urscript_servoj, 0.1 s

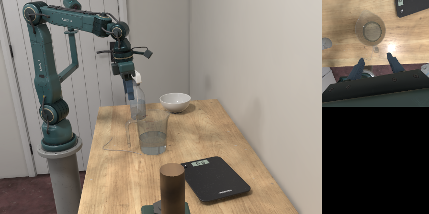R joints 24 -5 111 -8 71 -27, 295 -115 244, 7 2 -100, 17 -99 0, 65. Camera 314 -1249 641, 7 92 -37, 99 -9 -3
servoj([0.4263, -0.0932, 1.9372, -0.1327, 1.2372, -0.4673])
rq_move(105)

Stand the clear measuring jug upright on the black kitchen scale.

servoj([0.4345, -0.0805, 2.0690, -0.1281, 1.0585, -0.5140])
rq_move(114)
